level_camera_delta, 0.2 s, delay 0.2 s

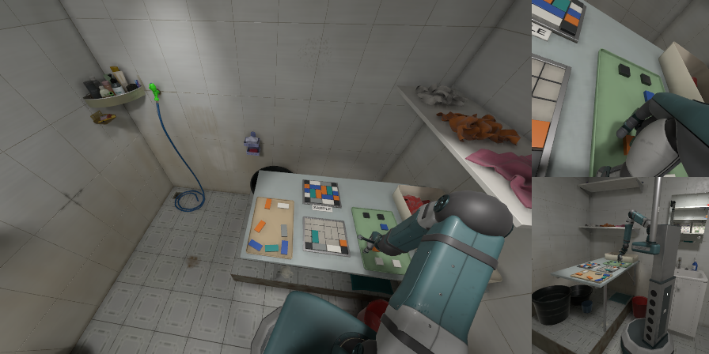R 494 871 326, -11 99 -9, 64 14 75, 28, tips 15 17 124, 15 77 126, 6 44 74. Base. Camera 1790, 0 74 67, 100 0 0

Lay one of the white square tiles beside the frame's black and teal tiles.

R541499480512531504500t500500501i500500500m500500500 B500500500
